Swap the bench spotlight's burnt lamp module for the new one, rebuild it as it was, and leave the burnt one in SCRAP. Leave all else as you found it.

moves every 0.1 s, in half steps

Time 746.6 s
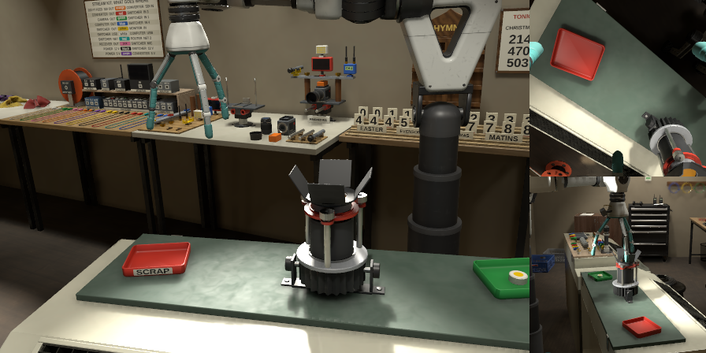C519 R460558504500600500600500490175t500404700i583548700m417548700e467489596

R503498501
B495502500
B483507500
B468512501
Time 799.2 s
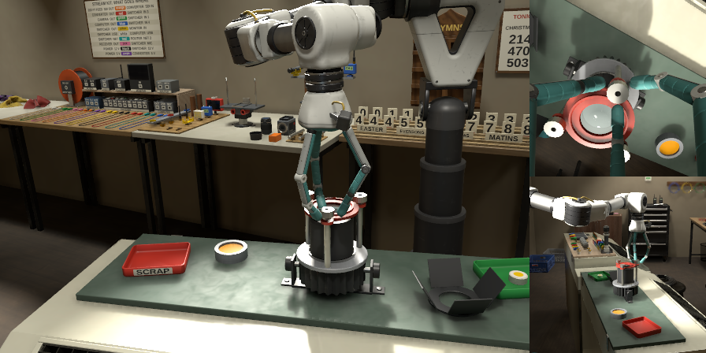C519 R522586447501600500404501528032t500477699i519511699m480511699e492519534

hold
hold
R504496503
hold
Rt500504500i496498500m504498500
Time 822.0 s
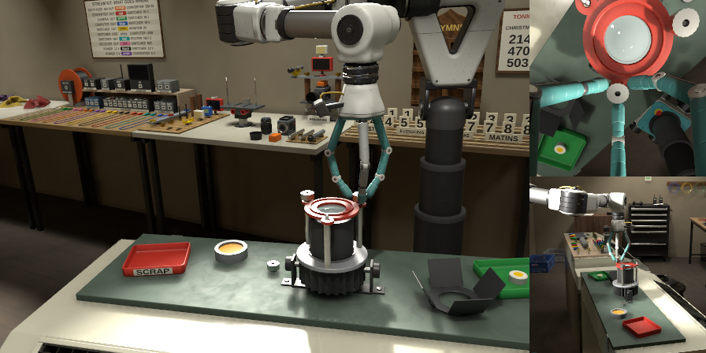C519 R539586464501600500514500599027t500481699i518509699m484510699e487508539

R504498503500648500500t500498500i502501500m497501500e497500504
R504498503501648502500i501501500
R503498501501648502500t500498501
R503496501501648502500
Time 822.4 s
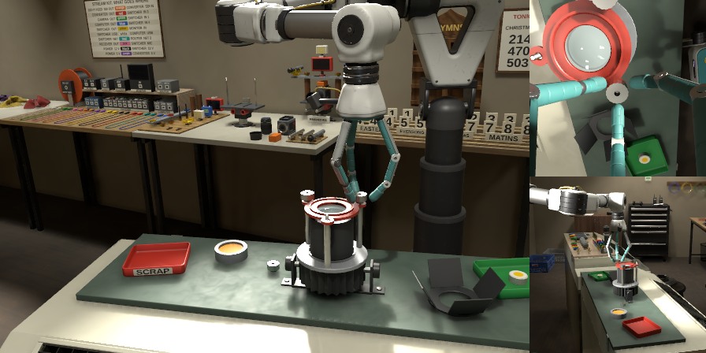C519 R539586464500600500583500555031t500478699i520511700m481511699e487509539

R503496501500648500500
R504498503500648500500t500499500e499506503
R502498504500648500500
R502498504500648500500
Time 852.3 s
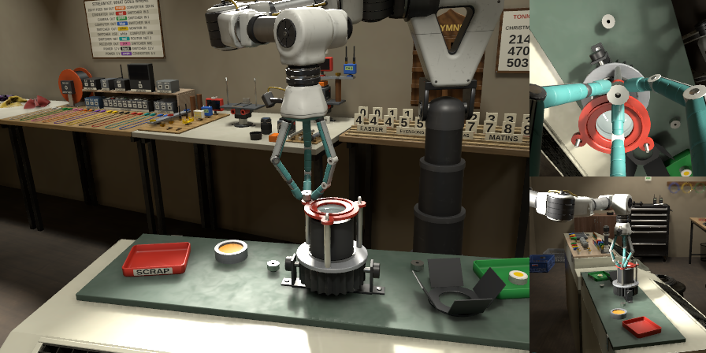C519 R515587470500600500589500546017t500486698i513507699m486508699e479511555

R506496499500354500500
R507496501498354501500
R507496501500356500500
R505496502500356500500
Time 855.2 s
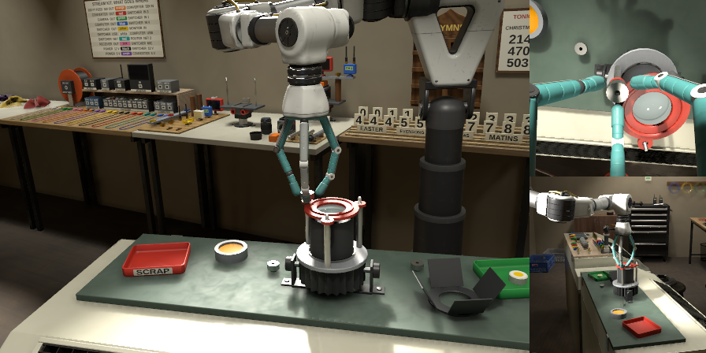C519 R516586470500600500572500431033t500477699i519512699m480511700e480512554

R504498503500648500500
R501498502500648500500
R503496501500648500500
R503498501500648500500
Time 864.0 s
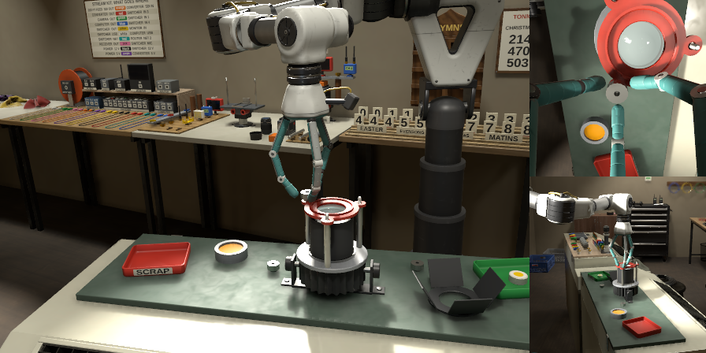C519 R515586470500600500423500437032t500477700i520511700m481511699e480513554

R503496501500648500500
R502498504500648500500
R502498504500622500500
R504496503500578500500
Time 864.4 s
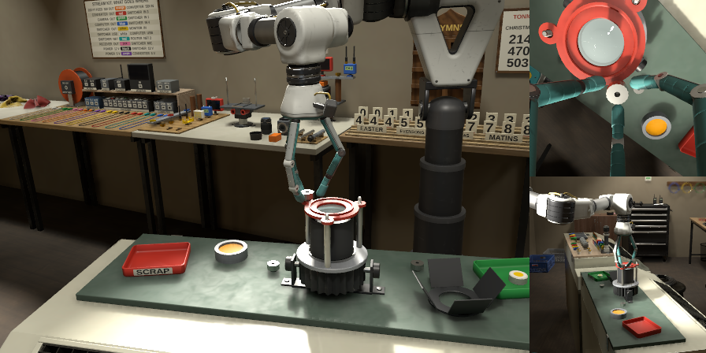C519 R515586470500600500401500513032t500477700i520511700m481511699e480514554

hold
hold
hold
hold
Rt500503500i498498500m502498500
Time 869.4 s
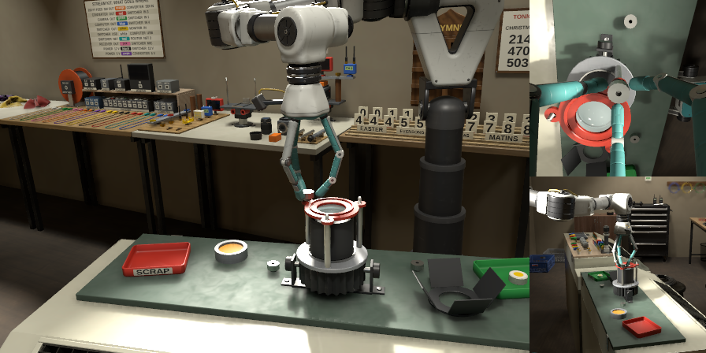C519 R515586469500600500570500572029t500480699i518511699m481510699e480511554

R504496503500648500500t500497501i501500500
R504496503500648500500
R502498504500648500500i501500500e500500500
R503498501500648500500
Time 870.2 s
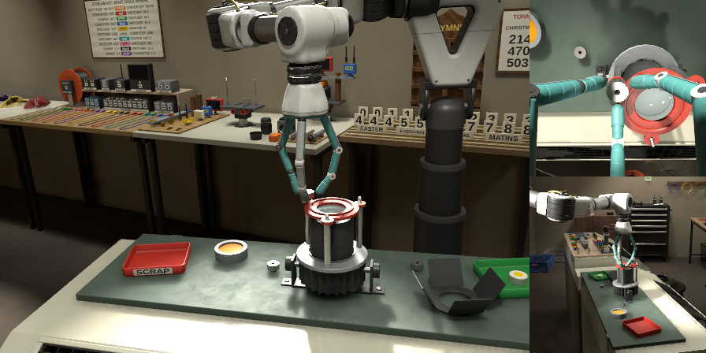C519 R515586469500600500572500430032t500477700i520511699m481511699e480512554

R502498504500648500500
R503498501500648500500
R501498502500648500500
R504498503500648500500
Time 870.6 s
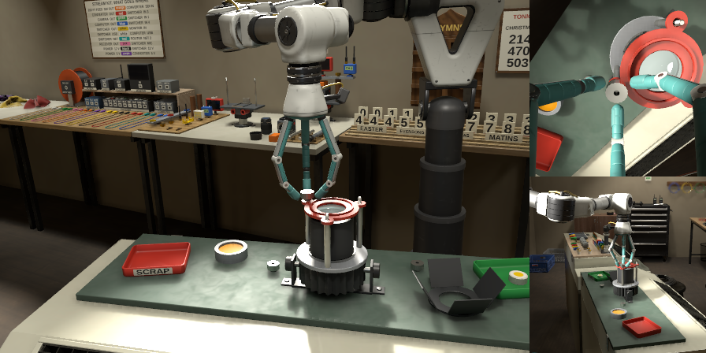C519 R515586469500600500485500401032t500477700i520511699m481511699e480512554

R504496503500648500500
R504496503500648500500e499502503
R504498503500648500500
R503496501500648500500
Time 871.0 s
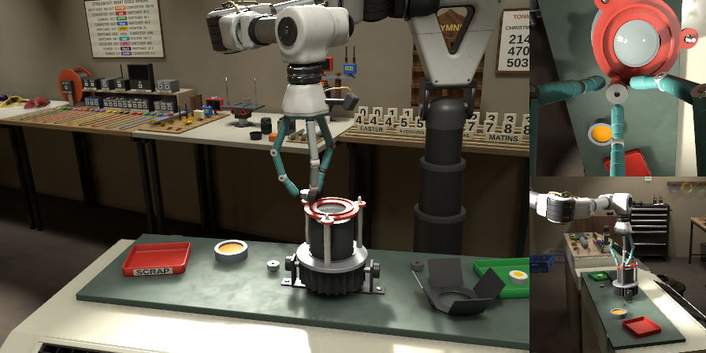C519 R516586470500600500417500445032t500477700i520511699m481511699e480513554

R501498502500648500500
R501496502500640500500e499500503
R504498503500600500500
R504498503500556500500
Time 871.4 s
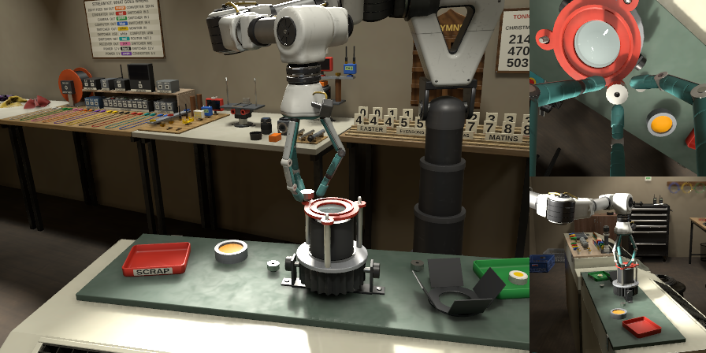C519 R515586469500600500402500519032t500477700i520511699m481511699e480514554

hold
hold
hold
hold
Rt500505500i496498500m504498500
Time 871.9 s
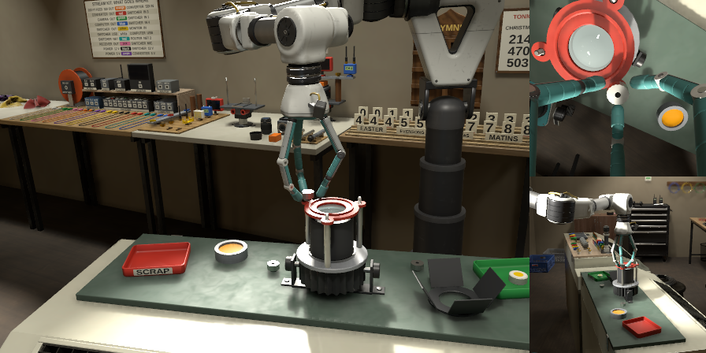C519 R516586470501600500404500528032t500477700i520511699m481511699e480514554

R501496502500498500500
R501496502500494500500t500505500i496498500m504498500
R503496501500482500500t500505500i496498500m504498500
R504496503498444501500i496498500m504498500
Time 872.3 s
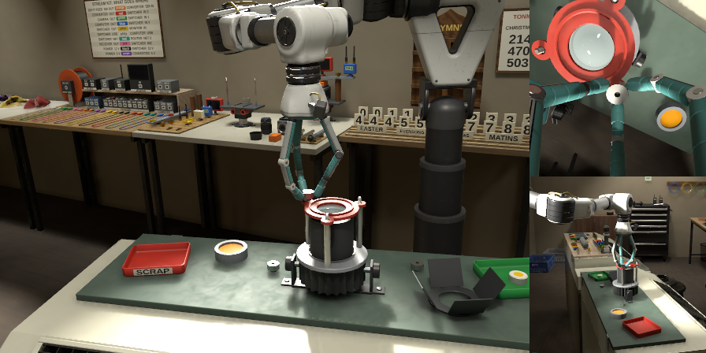C519 R515586470501600500403501524022t500483700i515509699m484509700e480513554

R504496503498404501500t500505498i495497498m506497498
R502498504498372501500t500508496i490494496m512493495
R501498502500358500500t500511495i487492494m516491493
R501496502500354500500t500509497i491495496m513494495e498492501
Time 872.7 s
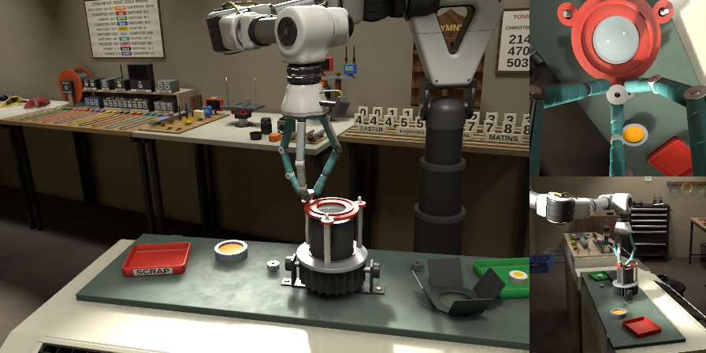C519 R516586470500600500407500464019t500484699i513507699m485508699e480514555

R501496502500354500500i491496497
R501496502500354500500t500510497i489495496m514494495
R501496502500354500500t500512496i487494495m515493494
R501496502498352501500t500513496i486493495m517491494
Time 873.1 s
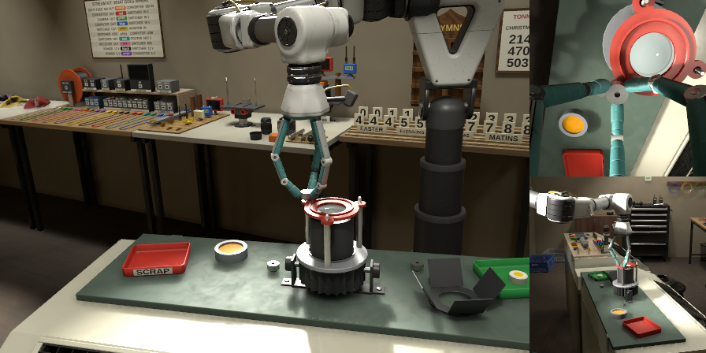C519 R516586470500600500463501407019t500484699i513507698m486508699e480513554

R500496500498352501500
R500496500498352501500e498492501
R502496499500354500500i485494495
R502496499500354500500
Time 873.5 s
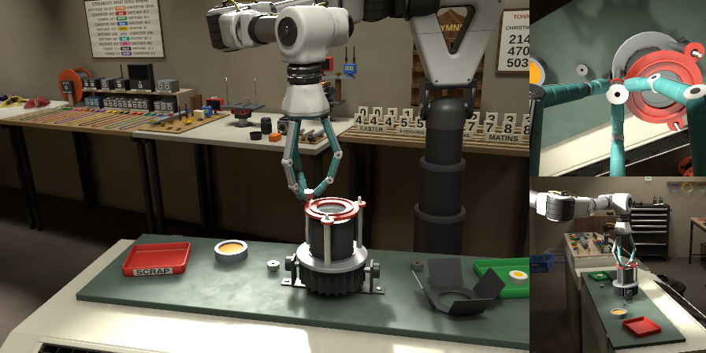C519 R516586470500600500544500410018t500484699i514506699m486508699e480512554

R502496499500354500500
R502496499498352501500
R502496499498352501500e498490501
R504496498498352501500
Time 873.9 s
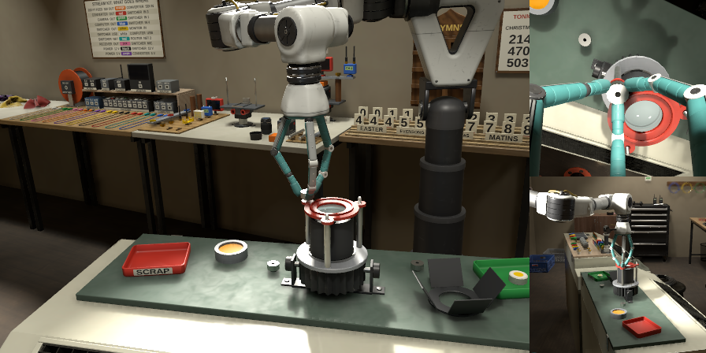C519 R515586470500600500593500462018t500485699i514507699m486508699e480512554

R504496498500354500500i484494494m516490493
R504496498500354500500
R504496500500352500500
R504496500499352498500
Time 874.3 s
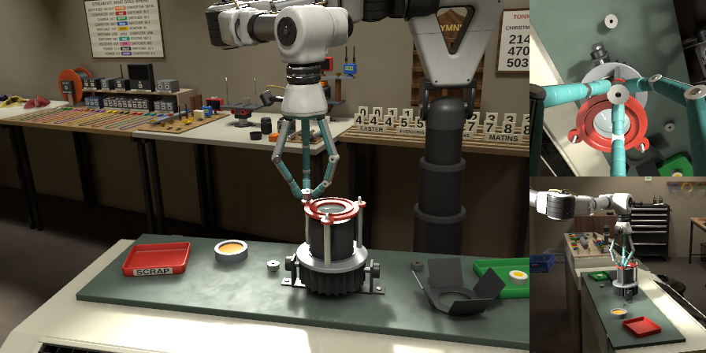C519 R515586470500600501585500552018t500485699i513507699m486508699e480511554

R504496500499352498500
R504496500499354498500e497492504
R505496502498354501500
R505496502498352501500
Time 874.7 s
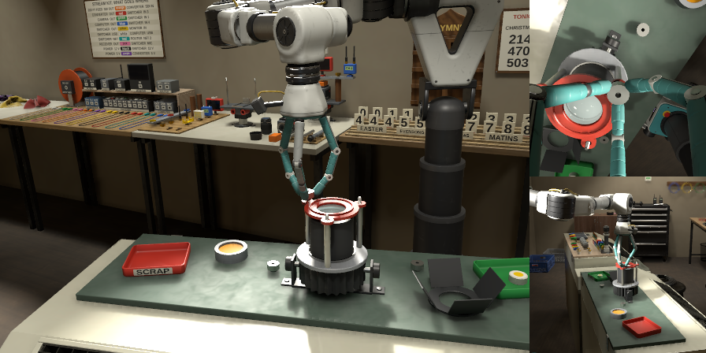C519 R515586470500600500519500598018t500485699i513508699m486509699e480510554

R505496502498360501500
R505496502500398500500
Rt500507498i490497496m512492495
R504496503
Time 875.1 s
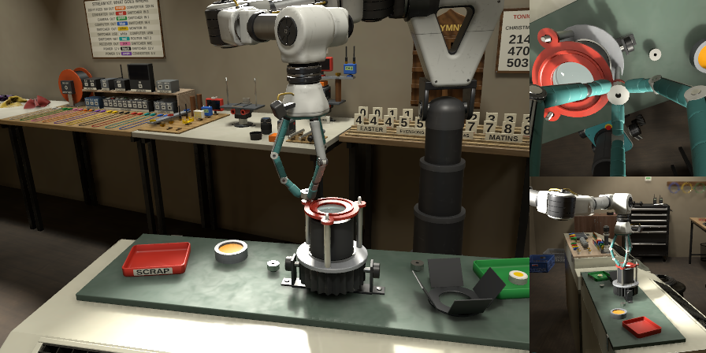C519 R515586469500600500457500590019t500485699i513508699m485509699e480510554

R504496503500494500500t500508498i488495496m514491495
Rt500509497i486493495m516490494
Rt500511497i484492495m518489493
hold
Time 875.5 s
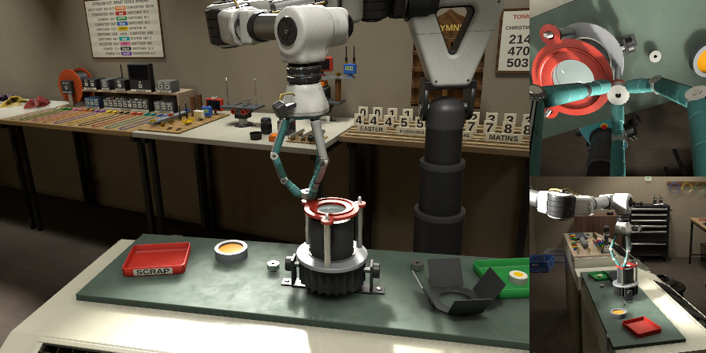C519 R515586469500600500455500589018t500485699i513508699m485508699e480510554

R504496503500502500500t500505499i492496498m509495497
Rt500499500i500500499m500500501
R504496503500528500500i501501500m499500500
R504496503500572500500t500498500i501501500m499501500
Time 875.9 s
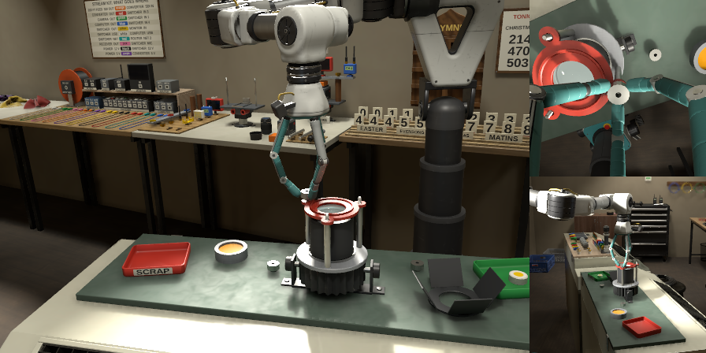C519 R515586469500600500462500592022t500484699i515509699m484509700e480510554

R504498503500614500500t500498500i501501500m498501500
R502498504500638500500t500497500i501502500m498501500e499498503
R502498504500644500500t500497500i502502499m497501500
R501496502500646500500
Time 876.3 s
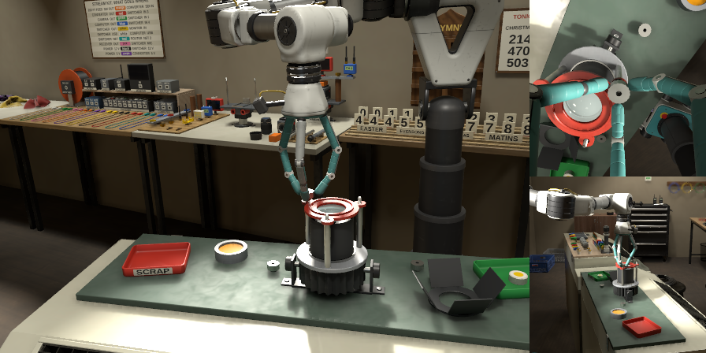C519 R516586470501600500535500594028t500480699i517511699m481511700e480510554

R503498501500648500500t500498500i502501500
R503498501501648502500t500498500i502500501
R504498503501648502500t500498500
R504496503501648502500m500501500e499502503
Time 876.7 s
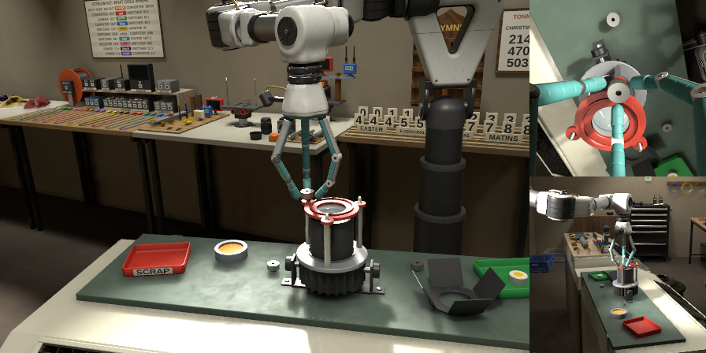C519 R516586470500600500593500537032t500478699i519511699m480511700e480511554

R504496503500648500500t500499500
R501496502500648500500
R501498502500648500500
R501498502500648500500e499502503
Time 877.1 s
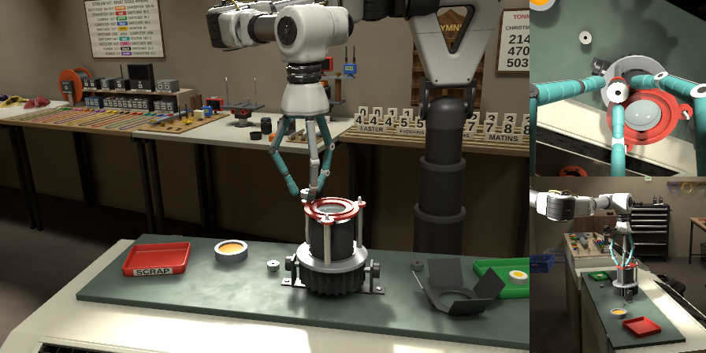C519 R515586470500600500590500456033t500477699i520511699m481512700e480512554

R503498501500648500500
R504496503500648500500
R504496503500648500500
R504498503500648500500e500502500
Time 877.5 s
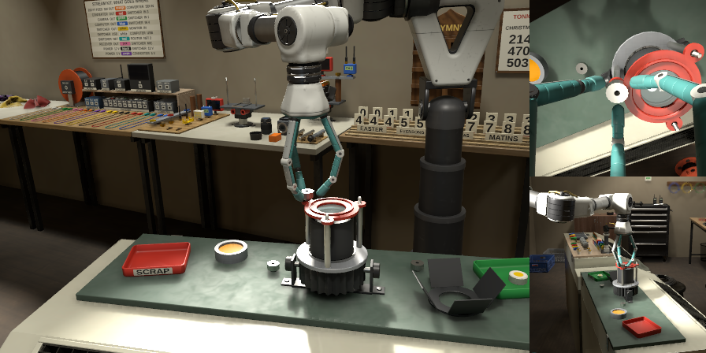C519 R516586470500600500527500404033t500477699i520511699m481512700e480512554

R503496501500648500500
R503496501500648500500
R501496502500648500500
R502498504500648500500
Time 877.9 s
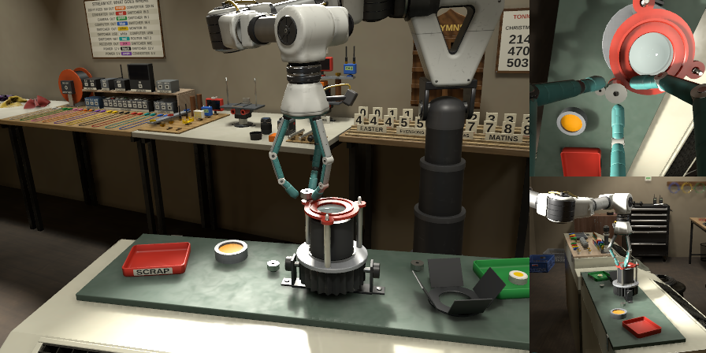C519 R515585469500600500446500416033t500477699i520511699m481512700e480513554

R502498504500648500500e499500503
R504498503500648500500
R503496501500648500500
R504498503500648500500
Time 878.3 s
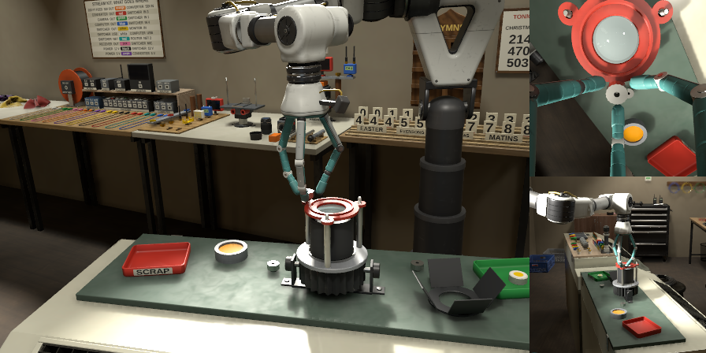C519 R515586469500600500401500483033t500477699i520511699m481512700e480513554

R504498503500622500500
R504496503500578500500
hold
hold
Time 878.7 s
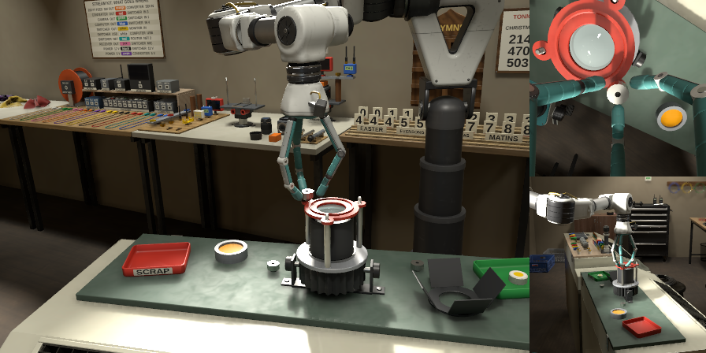C519 R516585470500600500404500527033t500477699i520511699m481512700e480514554

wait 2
Rt500502500i498499500m503498500
R503498501500498500500t500504500i496498500m505497500
R501498502500494500500i496498500
R501498502500482500500t500504500i496498500m505497500
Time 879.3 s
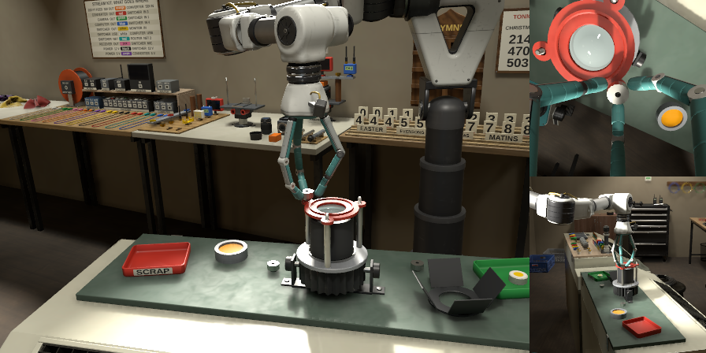C519 R516585469501600500404500527026t500480699i517510699m484510700e480514554

R501498502500444500500t500504500i496498500m500499499
R503498501500404500500t500504500i497498500e498492501
R503498501498372501500t500502499i497498499m506498498
R503496501498360501500t500506497i492494496m514494496
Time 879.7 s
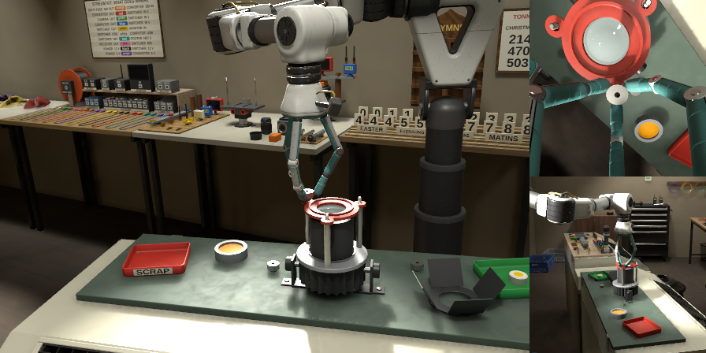C519 R515586469500600500401501484022t500483699i513509700m483509699e480513554

R502496504498356501500t500508497i489492495m517492495
R504496503500354500500m514493496
R504496503500352500500m513494496e498492501
R504496503500352500500
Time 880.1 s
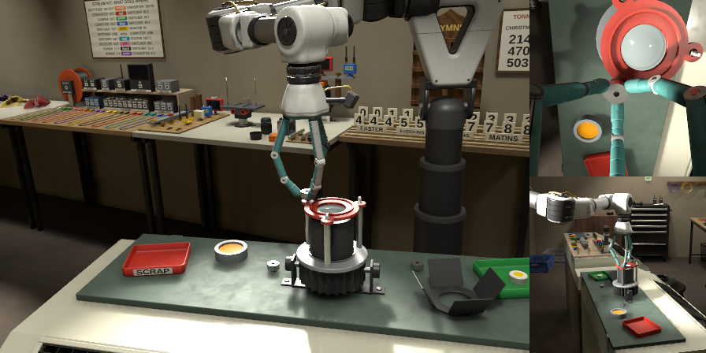C519 R515586469500600500445500417019t500483699i513508699m486508699e480513554

R504496503500354500500
R502496504500354500500
R501496502500354500500
R501496502498352501500
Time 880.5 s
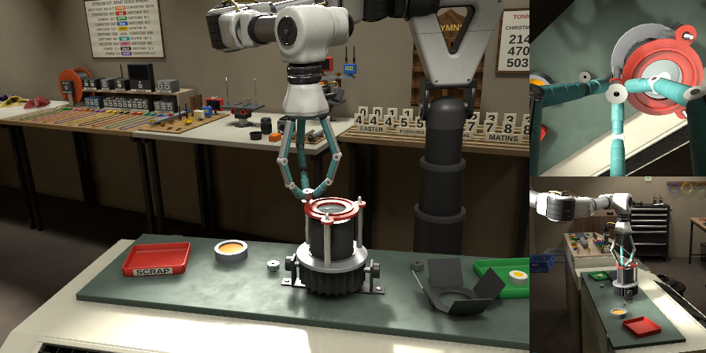C519 R516586470500600500524500403019t500483699i513508699m487508699e480512554

R501496502498352501500e498492501
R501496502498354501500m511493496
R501494502500354500500t500510497i487493495m512491495
R501494502500354500500t500511496i485491494m514490494
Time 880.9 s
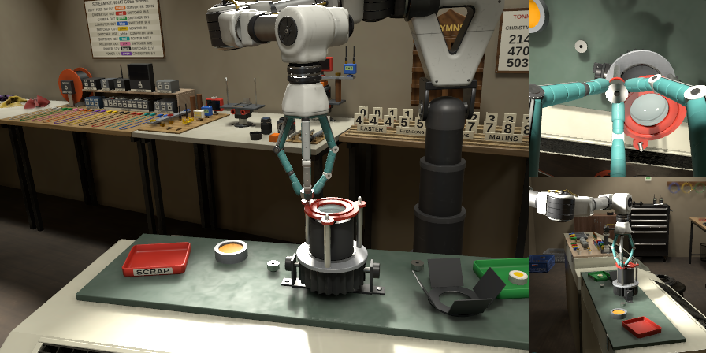C519 R516586470500600500588500452019t500483699i513508699m487508699e480511554

R500494500500354500500t500513496i484490494m516489494
R502492499498354501500
R502492499498352501500e498490501
R502492499498352501500i484489493
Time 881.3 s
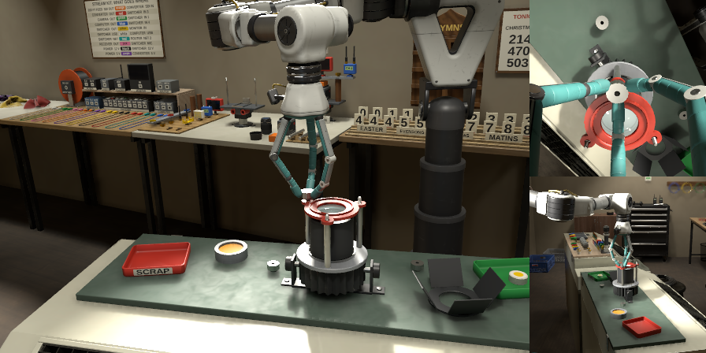C519 R516586470500600500594500533018t500484698i513508699m487508699e480511554

R502492499498352501500
R502492499498354501500
R502490499500354500500
R502490499500354500500
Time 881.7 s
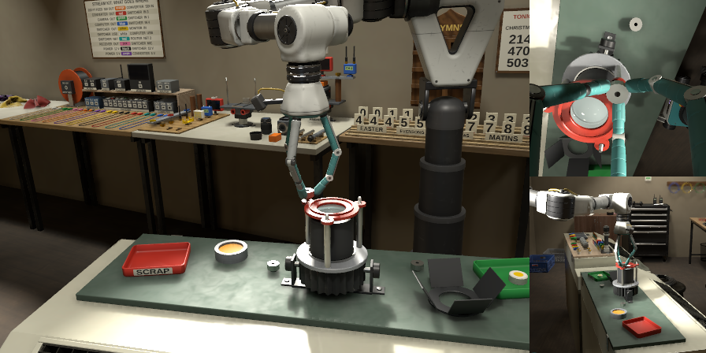C519 R515585470500600500539500592018t500484698i513508699m487509700e479510554

R503492501500354500500e497492504
R503494501498360501500
R503494501498398501500t500511497m516487493
hold
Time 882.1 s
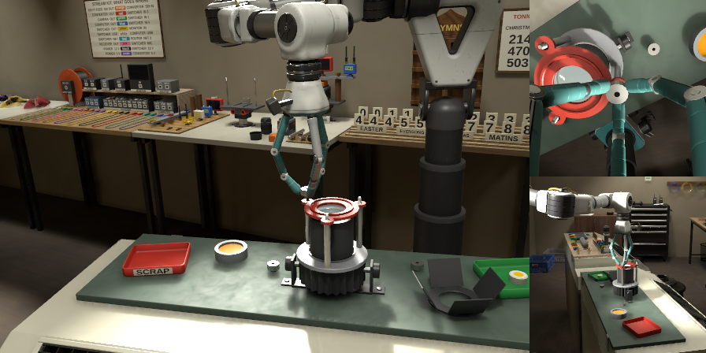C519 R515584470500600500464500593018t500484698i513508699m487508700e479509554

hold
hold
hold
hold
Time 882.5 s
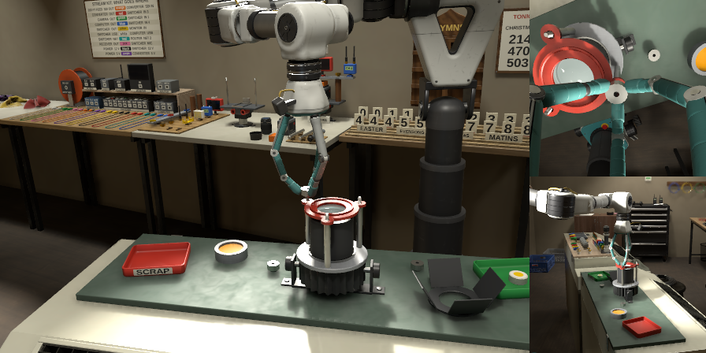C519 R515584470500600500456500590018t500484699i512508699m486508700e479509554

R504486500500510500500
R503472501500522500500
R496446509499534498500
R485432522500542500500t500511496i488492495m514490494
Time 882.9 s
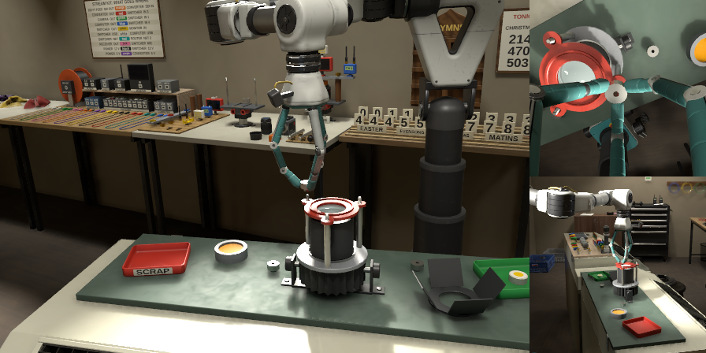C519 R515580470500600500467500594018t500483699i512507699m486507700e479508554

R461452544500546500500t500509497i491494496m511492495
R441490562500548500500
R427532574500550500500i491494497
R425558575500550500500
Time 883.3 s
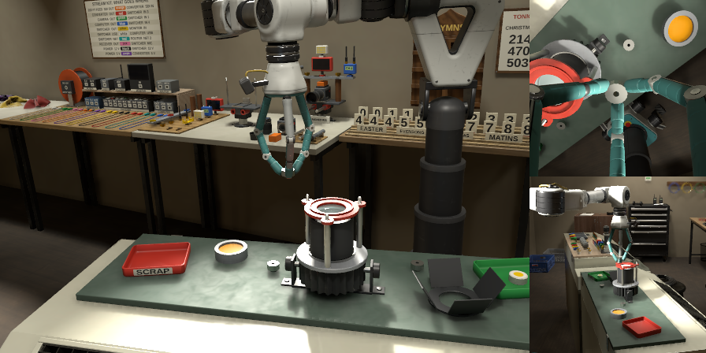C519 R505579479500600500494500600019t500483699i513507699m486507699e476506565

R430578573502550499500
R439590563500548500500
R454604550500548500500
R467614536501548502500
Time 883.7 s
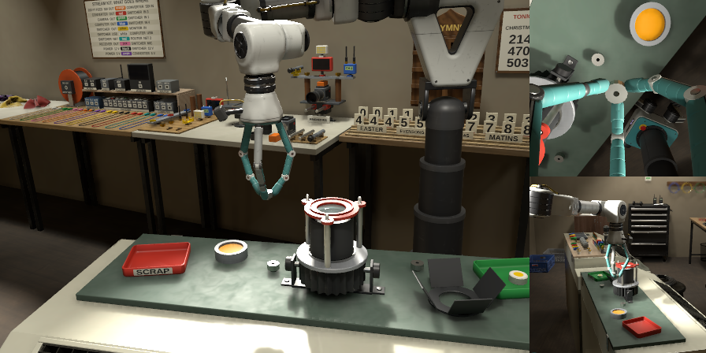C519 R496592488501600500518500598019t500483699i513507699m486507699e473506577

R484620520501548502500
R492624511501548502500
R500620504498548501500e506530478
R504614503498548501500i489493496m511491496e507528476
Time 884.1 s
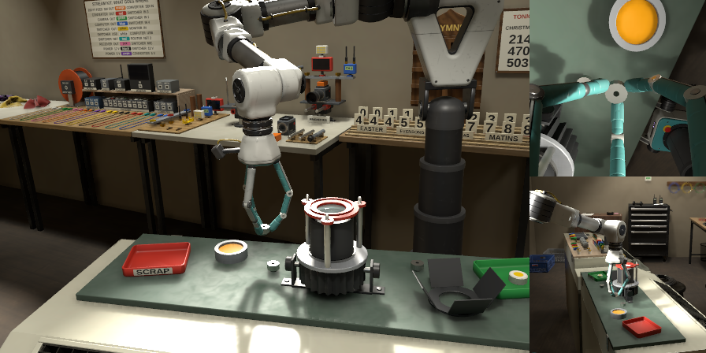C519 R493615491500600501547499588019t500483699i513507699m486507699e474510576

R504592503498548501500t500511497i488492495m513490495
R504570503498548501500t500513496i486491494m515489494
R502546504500544500500t500511496i488492495m513490494
R502526504500536500500t500509498i491493497m510491496
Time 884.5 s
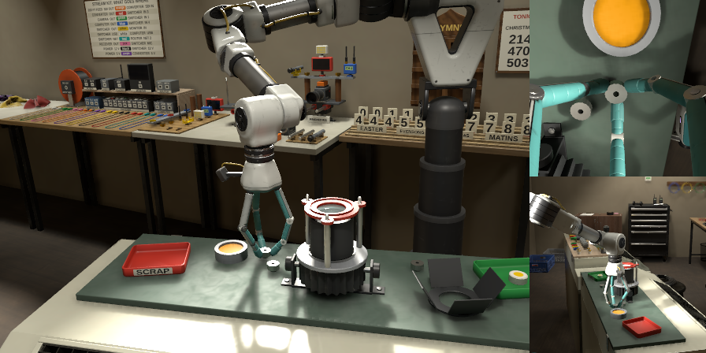C519 R493627491500600500569500573019t500483699i513507699m486507699e475514572

R503512501498524501500
R503502501498512501500
Rt500510497m510492496
Rt500511496i489493495m512491495
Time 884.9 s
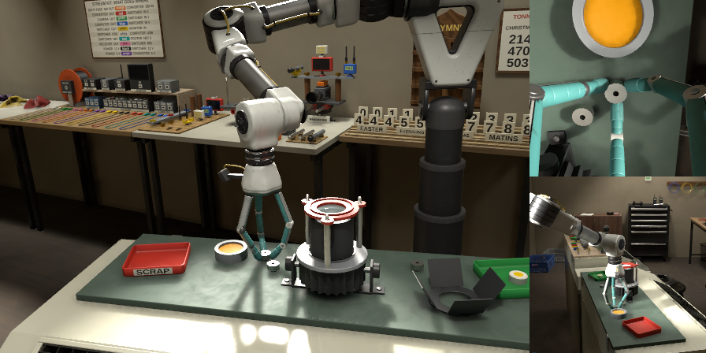C519 R493628491500600500574500567019t500483699i513507699m486507699e475515572

Rt500510497i491494496m510492496
hold
Rt500505498i495497498m505496498
Rt500500501i500500501m501500500
Rt500499500i501500500m499500500
